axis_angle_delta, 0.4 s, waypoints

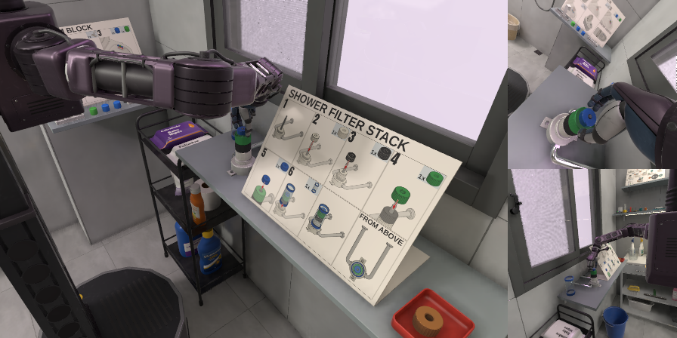R 459 -213 132, 0 0 -100, 19 98 0, 40, tips 12 13 104, 20 66 105, 6 66 105, -8 34 55, -17 33 50. Base. Camera -23 -885 587, 50 65 -58, 79 -61 -1

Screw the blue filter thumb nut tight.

position: 0.1 0.2 0.0; rotation: 0.02 0.00 1.00 20.6; gripper: 4.1; thumb: 0.0 0.0 0.0; index: 0.0 0.0 0.0; middle: 0.0 0.0 0.0; little: 0.0 0.0 0.0
base: 0.0 0.0 0.0
